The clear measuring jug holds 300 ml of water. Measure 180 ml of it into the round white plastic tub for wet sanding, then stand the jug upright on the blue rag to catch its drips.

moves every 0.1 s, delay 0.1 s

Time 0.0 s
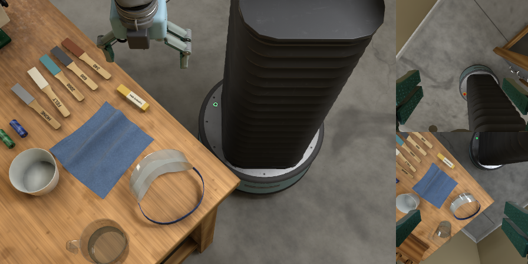C567 R476682364500600500600500499120e468605421 L614725303500600500400500502120e614685360

hold
R500502500 L500502500
R500509500e500509500 L500509500e500509500
R500517500e500518500 L500517500e500518500
R500525500e500524500 L500525500e500525500
R500527500e498524499 L500526500e500525501
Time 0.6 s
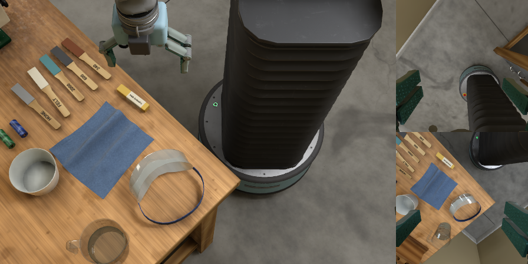C567 R476688364500600500600500499120e467609420 L614730303500600500400500502120e614689361

R500522500e499521500 L500523500e500522500
R500518501e501520501 L500519500e500520500
R500519501e501521501 L500519500e500520500
R501519501e501521501 L500518500e500520500
R501513500e503517502 L500513500e500517499
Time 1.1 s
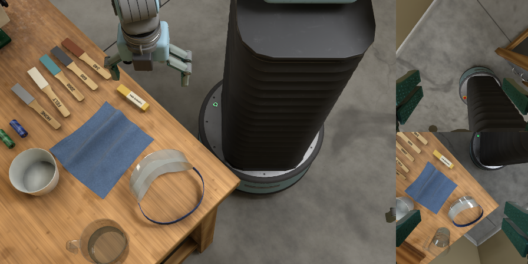C567 R476700364500600500600500499120e467621420 L614743303500600500400500502120e614701361

hold
hold
hold
hold
hold
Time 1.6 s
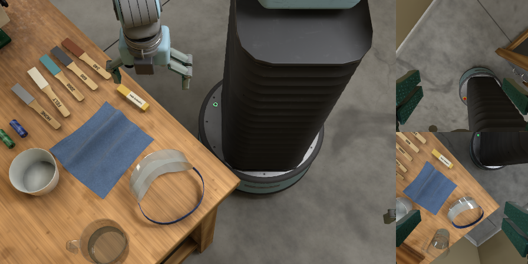C567 R477702364500600500600500499120e468625421 L614744303500600500400500502120e614705360

hold
R500501496499502498500
R501502490496507494500
R501503481492513489500
R500504473489520483500
R497504465487527477500
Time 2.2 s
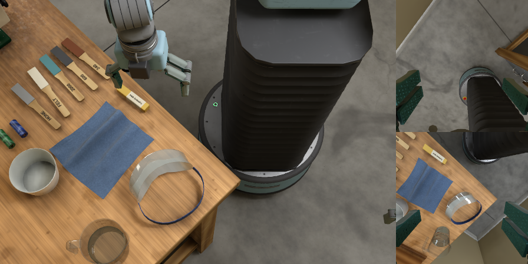C567 R477703360508599494599491489120e464628421 L614745303500600500400500502120e614705360

R493503459486532473500
R487503453487538467500
R479503452489542462500
R469507453492546457500
R459513456495547454500
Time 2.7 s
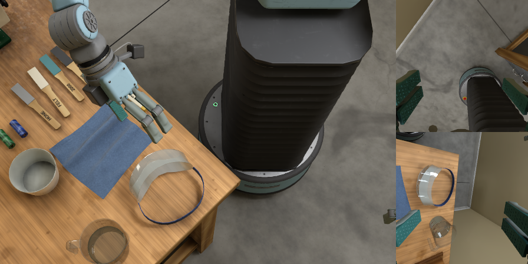C567 R471705338543579456556438444120e445651423 L614745303500600500400500502120e614705360

R451522461498548452500
R447533469501546451500
R447544477502544451500
R450552486504540454500
R457556493505536457500
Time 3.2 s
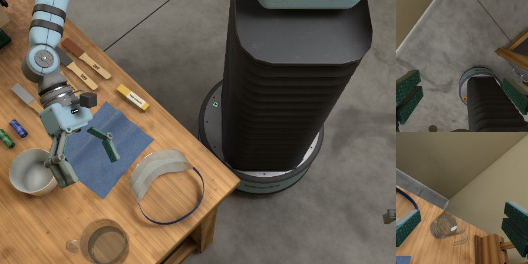C567 R446719321540537416441440446120e436690427 L613745303500600500400500502120e614705360

R466557499505531462500
R475552504504526470500
R483543506504520477500
R490530505503513485500
R495516503502507492500
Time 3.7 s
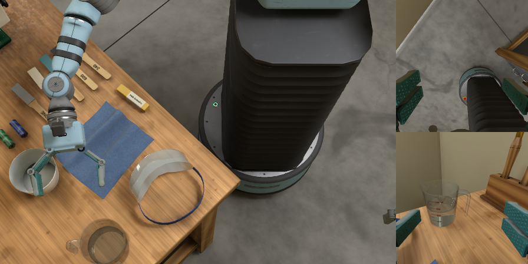C567 R430746321513525404401496486120e443716430 L613745303500600500400500502120e614705360

hold
hold
hold
hold
R501501495500500500460
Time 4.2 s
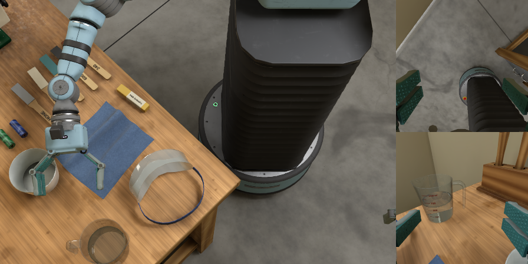C567 R428750321509526404400504492120e444719431 L614745303500600500400500502120e614705360

R501502489501501500460
R500504483502502500460
R500505478502502500460
R500506475502502501460
R500506476502502501460
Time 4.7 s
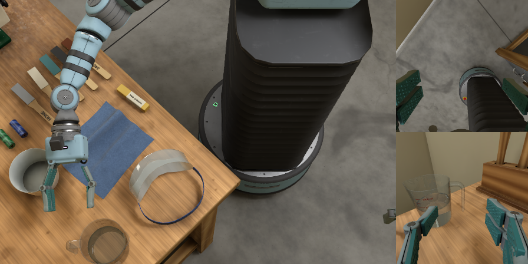C567 R429752314508528404400504493068e448725423 L613745303500600500400500502120e614705360

R501505481501502500463
R501504486
R501502492
R500501498
hold
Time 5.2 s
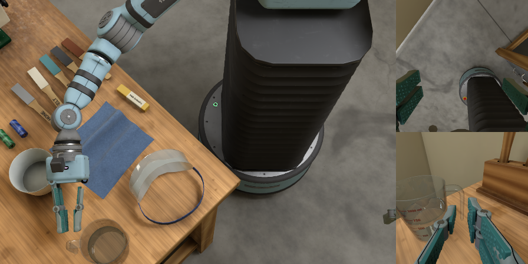C567 R429754305506529404400504495019e454729412 L613745303500600500400500502120e614705360

hold
R500501496
R500503490
R501505483
R501506479
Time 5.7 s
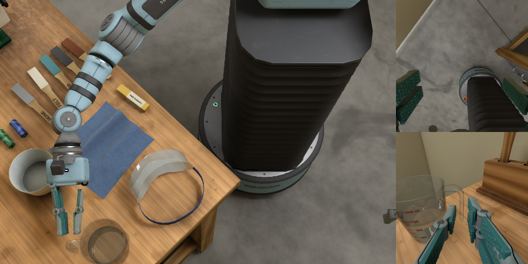C567 R429755303505529404400504495019e456729409 L613745303500600500400500502120e614705360

R502506478
R502506480
R501505486
R501503491
R500501496
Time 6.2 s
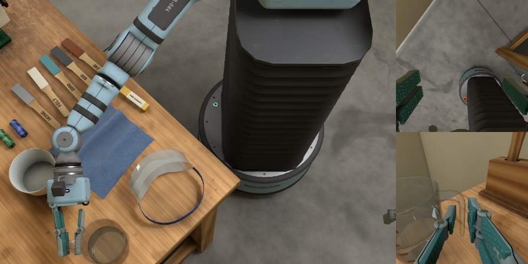C567 R430758293506529404400504495019e462725394 L614745303500600500400500502120e614705360

hold
hold
hold
hold
R500500500500500500481
hold
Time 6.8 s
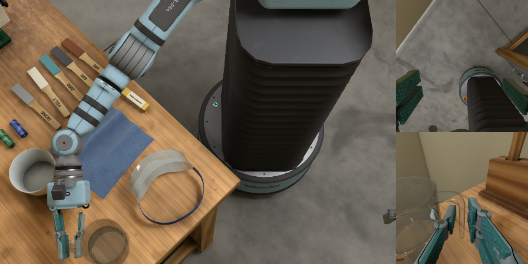C567 R430758292505529404400504496019e462724392 L613745303500600500400500502120e614705360

hold
hold
R500499500
R500495500
R500489500
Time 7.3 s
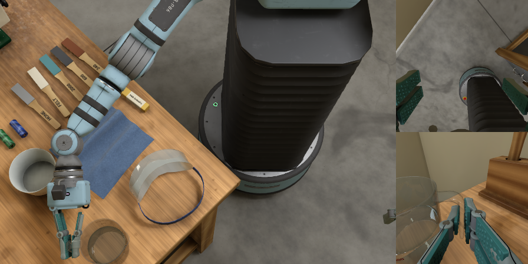C567 R430758292505529405400503496007e462724392 L613745303500600500400500502120e614705360

R500481501
R501476501
R501478501
R501484501
hold
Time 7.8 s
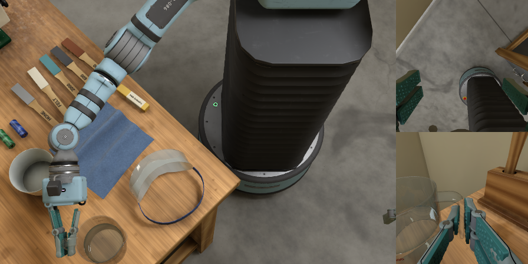C567 R429750292505530405400503496007e460725396 L613745303500600500400500502120e614705360

hold
hold
R499498506
R496497512499499499500
R492496521499498499500
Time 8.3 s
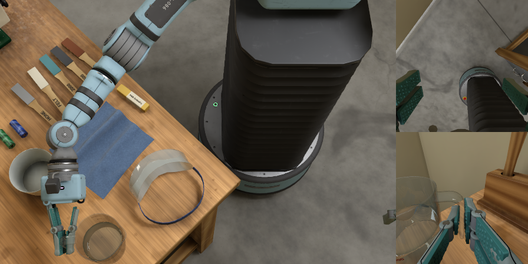C567 R429749293505529405400503496007e459725398 L613745303500600500400500502120e614705360

R488495529499498499500
R485494537498498499500
R483494540498499499500
R484495537498502499500
R486496532498506500500
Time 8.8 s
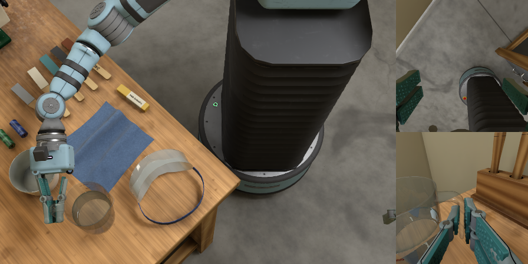C567 R422746310507527404400504494007e450724414 L613745303500600500400500502120e614705360

R489498524497510500500
R493502516497513500500
R496505510497515500500
R499505507498517500500
R501505505498518500500
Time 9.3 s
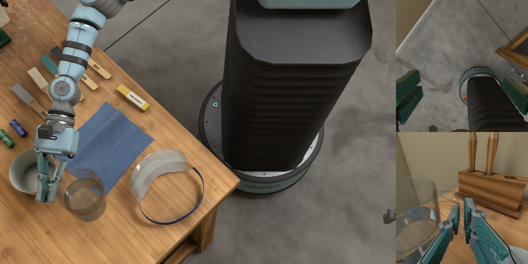C567 R417747320484521404401503517007e444719430 L613745303500600500400500502120e615705360

R503504504499517500500
R504502504499517500500
R505498505499517500500
R504494507500518500500
R503490508500518501500
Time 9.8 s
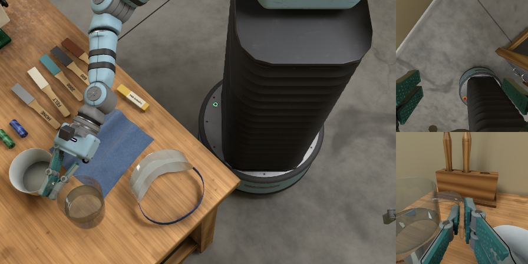C567 R419749323453520414413500548007e449727432 L613745303500600500400500502120e614705360

R501486510501518501500
R498484512502518501500
R495483514502518501500
R493482517503518501500
R491481520504518501500
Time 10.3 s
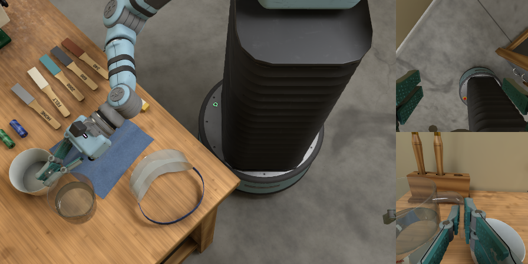C567 R418742329427523436434495575007e455734427 L613745303500600500400500502120e614705360

R491481523505518501500
R490481525505518501500
R490481527506518501500
R489481530507517501500
R489482531507516502500
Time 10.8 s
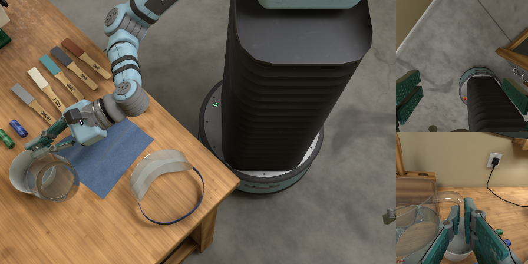C567 R413733343411529466460483590007e457734420 L613745303500600500400500502120e614705360

R487483533509516503500
R485484533511515504500
R482485531512513505500
R480487531513511506500
R480495531512509506500
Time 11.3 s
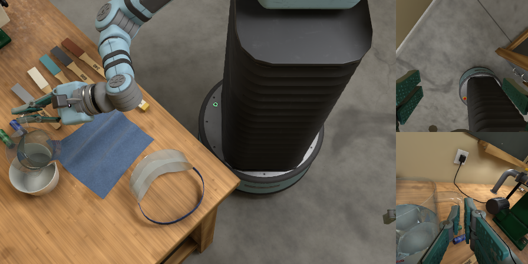C567 R406726359404528495484461591007e452729419 L613745303500600500400500502120e614705360

R483502530511507505500
R489509528509506502500
R495514524507506500500
R499513516503505499500
R501510510501503498500
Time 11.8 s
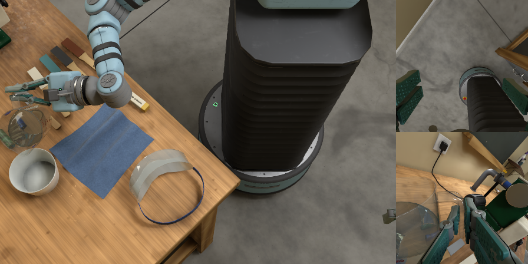C567 R400731374403523511496444583007e447723426 L613745303500600500400500502120e614705360

R501504504
R501500501
hold
hold
hold
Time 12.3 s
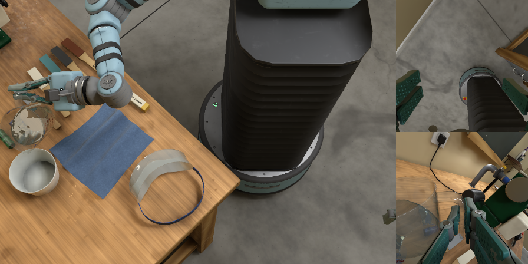C567 R400733375404525513496444583007e447724427 L613745303500600500400500502120e614705360

hold
hold
R501498500
hold
R501498501
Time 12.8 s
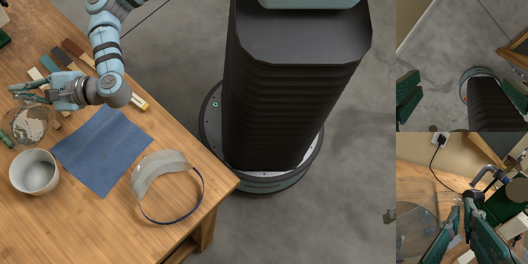C567 R400733375404525513496444583007e447724427 L613745303500600500400500502120e614705360

hold
hold
hold
hold
hold
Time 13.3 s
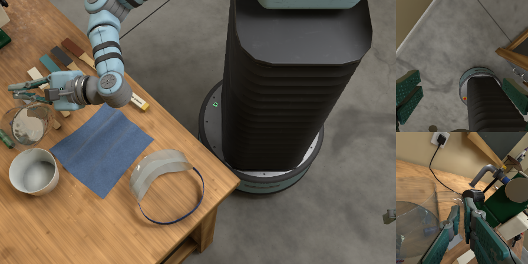C567 R400733375404525513497444583007e447723428 L613745303500600500400500502120e614705360

hold
hold
hold
hold
R500498495505500501500
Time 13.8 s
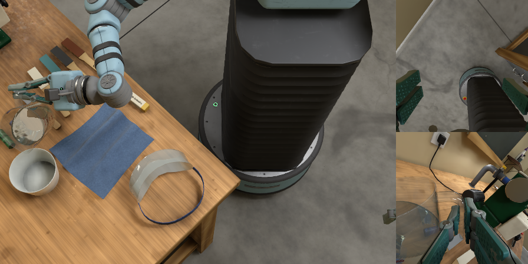C567 R400733375404525513497444583007e447723428 L613745303500600500400500502120e614705360

R500497491511500501500
R501499489513500501500
R502500489512499501500
R502500492509499501500
R502500495507499500500
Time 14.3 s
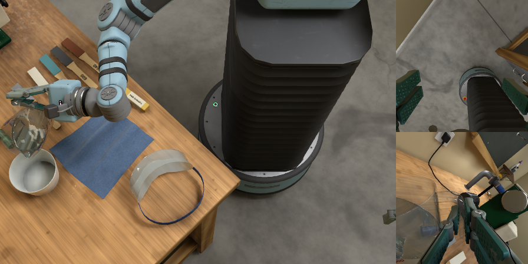C567 R400733371404521518498428570007e453731421 L613745303500600500400500502120e614705360

R501498497505499500500
R501497497505500501500
R501496496505500501500
R501496496505500500500
R501496496504499500500
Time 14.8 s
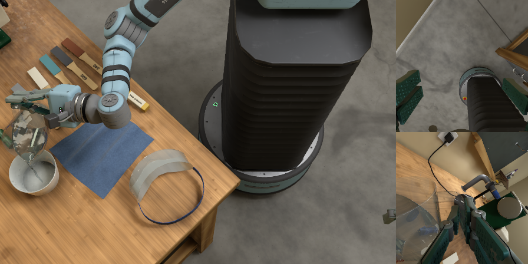C567 R400732369404518520498421561007e457733417 L613745303500600500400500502120e614705360

R501496497504499500500
R501496497504500501500
R501496497505500501500
R501497496504500500500
R501497497504500500500
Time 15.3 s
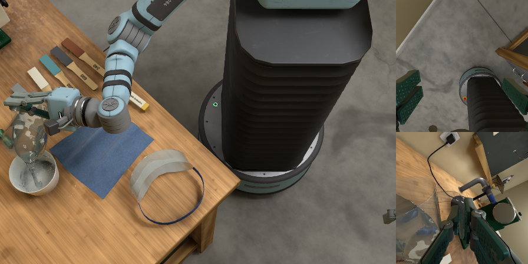C567 R400731367404516521498416553007e459734414 L613745303500600500400500502120e614705360

R501497497503500500500
R501496497503499500500
R501496497503499501500
R501497497504500501500
R501498498503500500500
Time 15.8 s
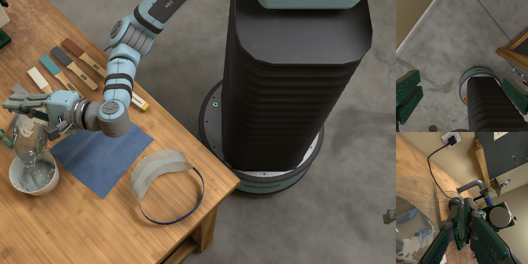C567 R400730365403514522498412548007e460735411 L613745303500600500400500502120e614705360

R501498498503500500500
R501497498503500500500
R501497498502500500500
R501497498502500500500
R501497498502500500500
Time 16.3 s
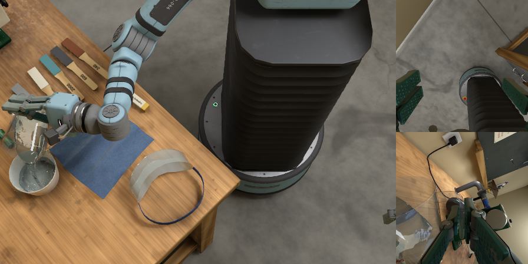C567 R400729364404513523498410543007e462735409 L613745303500600500400500502120e614705360

R501497498502500500500
R500498498502499501500
hold
R501499500500500500500
hold
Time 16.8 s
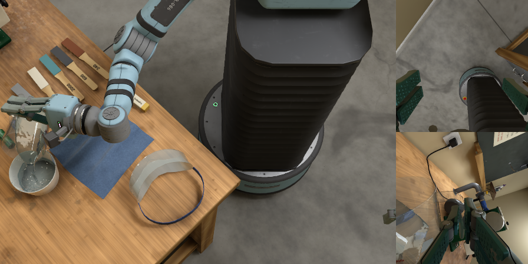C567 R400728363403511523499408539007e462735408 L613745303500600500400500502120e614705360

hold
hold
R500500502499500500500
R500503506494500500500
R500506511488500500500
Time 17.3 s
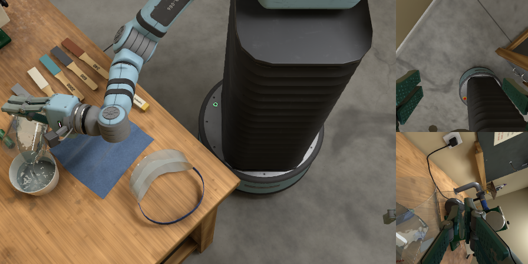C567 R400729363403512523498409541007e462735408 L613745303500600500400500502120e614705360

R500507513486500499500
R500508513485501499500
R499507512485501499500
R499507512485501499500
R500506511485501499500
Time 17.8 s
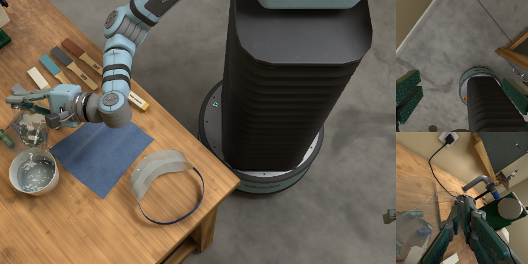C567 R400733369403518518497423564007e457733417 L613745303500600500400500502120e614705360

R500505511485501499500
R500503511486500499500
R499501512488500499500
R499499509492501499500
R500498505495501499500
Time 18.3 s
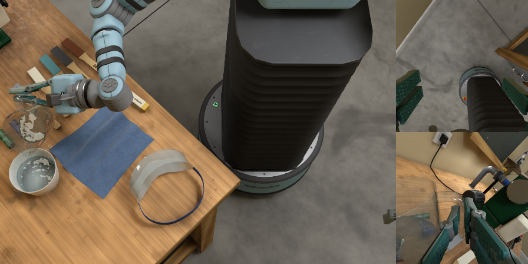C567 R400735375404523512496442581007e449726427 L613745303500600500400500502120e614705360

hold
hold
hold
hold
hold
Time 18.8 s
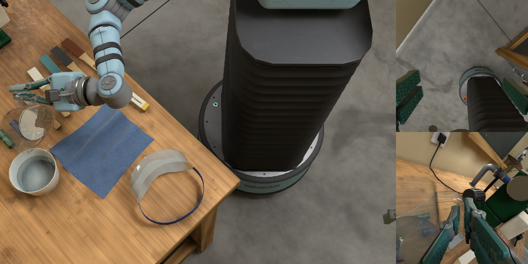C567 R400735376404524513497444583007e447724428 L613745303500600500400500502120e614705360

hold
hold
R503499500500498501500
R507499500500496502500
R514500500499492503500
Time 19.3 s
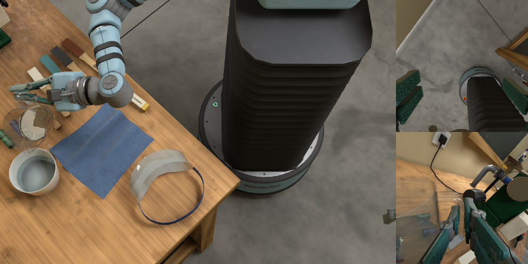C567 R400735376403524510495444583007e447724429 L613745303500600500400500502120e614705360

R522501499498488503500
R527503498496487501500
R529506497493488498500
R526509497489491496500
R522511498486495494500
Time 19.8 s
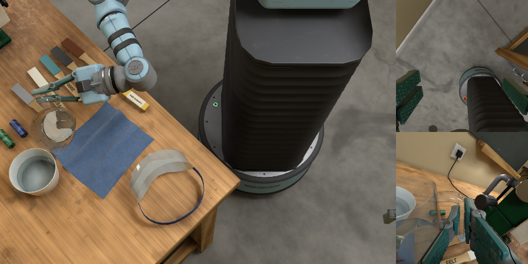C567 R413737374403522488478451584007e447723437 L613745303500600500400500502120e614705360

R515511501484499493500
R509512503483503493500
R508512503482505493500
R510510503483506494500
R517509502484504495500
